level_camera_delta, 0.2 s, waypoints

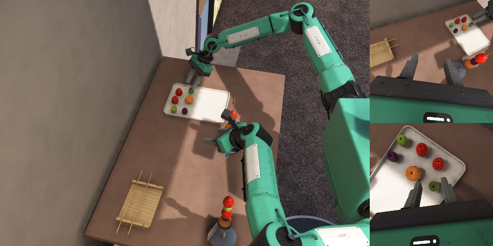R 31 1162 1267, -43 86 -27, -53 0 85, 40. L 99 968 798, -50 65 57, 75 0 66, 53. Base. Camera 1228, 0 75 66, 100 0 0

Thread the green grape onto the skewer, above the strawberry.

R500523501500500500500 L500500500 B500500500
